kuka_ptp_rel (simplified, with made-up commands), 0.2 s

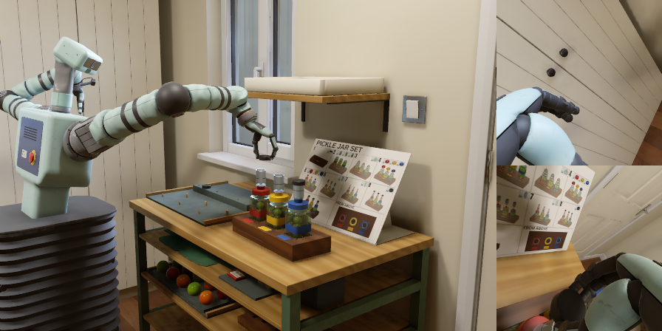R joints 123 94 -110 97 -137 102 -120, 522 -490 251, 0 1 -100, 42 -91 -1, 31, tips 13 18 104, 20 62 105, 5 61 105. L joints 125 127 -77 131 -161 155 -160, 305 468 346, 0 -1 -100, -41 -91 1, 81, tips 13 10 103, 18 -89 104, 3 -90 105. Torso joints 199. Base. Camera -505 -1668 525, 62 76 -19, 77 -63 -1

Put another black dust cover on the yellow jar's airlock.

R: PTP_REL {A1 0.81, A2 3.33, A3 -0.20, A4 -4.66, A5 -1.16, A6 1.56, A7 -4.84}
R: GRIP(16.6)
